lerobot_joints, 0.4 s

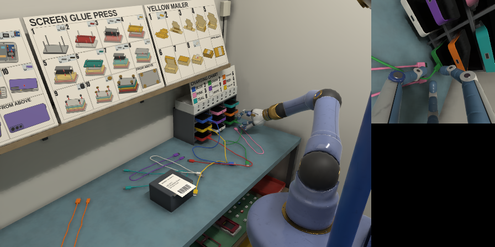R joints 76 69 38 68 39 30 -42, 596 -480 41, 85 3 -53, 29 -86 42, 30, tips 0 -22 146, 20 12 147, -20 11 146. Torso joints 459. Base. Camera -129 804 759, 59 -67 -45, -75 -66 0
{"j1.pos": 76.2, "j2.pos": 69.4, "j3.pos": 37.9, "j4.pos": 67.8, "j5.pos": 39.5, "j6.pos": 29.7, "j7.pos": -42.3, "grip.pos": 21, "thumb_x.pos": 0.0, "thumb_y.pos": -22.4, "thumb_z.pos": 146.3, "index_x.pos": 20.4, "index_y.pos": 12.0, "index_z.pos": 146.6, "middle_x.pos": -19.9, "middle_y.pos": 11.2, "middle_z.pos": 146.4, "t1.pos": 459.2, "forward.pos": 0.0, "left.pos": 0.0, "turn_left.pos": 0.0}

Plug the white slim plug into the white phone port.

{"j1.pos": 80.1, "j2.pos": 66.4, "j3.pos": 39.1, "j4.pos": 72.9, "j5.pos": 39.9, "j6.pos": 29.7, "j7.pos": -43.7, "grip.pos": 15, "thumb_x.pos": 0.0, "thumb_y.pos": -18.4, "thumb_z.pos": 146.3, "index_x.pos": 16.2, "index_y.pos": 8.9, "index_z.pos": 146.6, "middle_x.pos": -15.9, "middle_y.pos": 9.2, "middle_z.pos": 146.3, "t1.pos": 459.3, "forward.pos": 0.0, "left.pos": 0.0, "turn_left.pos": 0.0}
